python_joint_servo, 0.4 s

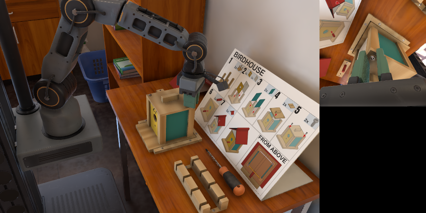R joints 32 19 93 1 67 -164, 476 -242 157, 1 0 -100, -74 -67 -1, 17. Torso joints 356. Base. Camera 82 -908 678, 32 75 -58, 92 -39 0
arm.servo_j([0.554, 0.333, 1.626, 0.016, 1.162, -2.865])
arm.gripper.move(0.017)
torso.move(0.356)
base.move(0.000, 0.000, 0.000)

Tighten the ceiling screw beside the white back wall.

arm.gripper.move(0.000)
